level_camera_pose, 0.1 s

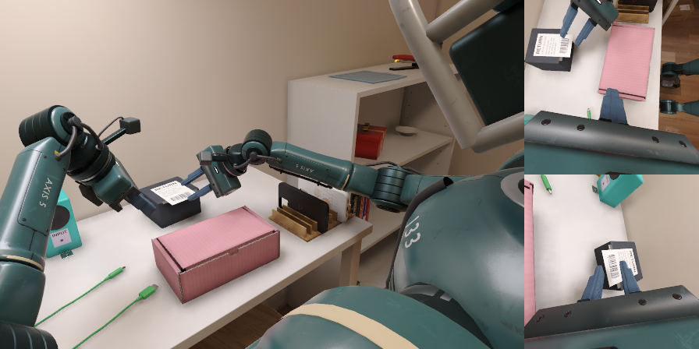R -181 377 749, -79 58 21, -43 -76 48, 29. L -216 313 553, 36 83 43, 57 17 -80, 0. Base. Camera 485, -1 42 91, 100 2 0
R455594437421558521457424548029 L446578388536583543557517420000 B500500500

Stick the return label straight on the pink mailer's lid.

R455596437
